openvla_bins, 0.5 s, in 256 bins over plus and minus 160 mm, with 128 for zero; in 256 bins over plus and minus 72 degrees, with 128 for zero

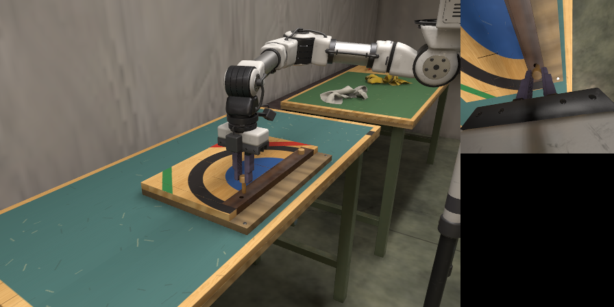R 31 53 887, 3 92 39, 81 21 -55, 18. Base. Camera 488, -3 -92 -39

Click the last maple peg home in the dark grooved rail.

124 140 133 130 128 129 1 128 128 128
